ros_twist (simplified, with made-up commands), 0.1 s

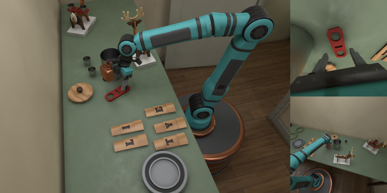R 548 -87 64, 31 13 -94, -38 92 0, 68. Camera 628 664 894, -18 -60 -78, -96 29 0

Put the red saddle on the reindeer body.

twist: {linear: {x: 0.010, y: 0.010, z: -0.091}, angular: {x: 0.00, y: 0.00, z: 0.00}}
gripper: {position: 0.068}
